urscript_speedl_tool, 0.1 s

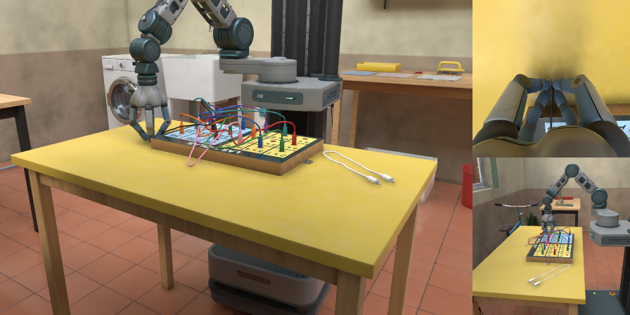R -272 326 1250, 0 100 0, 99 0 16, 19, tips 0 -17 157, 17 0 158, 0 20 158, -20 0 158. Base. Camera 349, 0 31 95, 100 1 0

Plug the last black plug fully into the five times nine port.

speedl(in_tool([0.000, 0.000, 0.000, 0.00, 0.00, 0.00]), a=5)
rq_move(243)
set_thumb([0.000, 0.047, -0.012])
set_index([-0.066, 0.000, -0.030])
set_middle([0.000, -0.060, -0.028])
set_ring([0.061, 0.000, -0.027])
set_base([0.000, 0.000, 0.00])
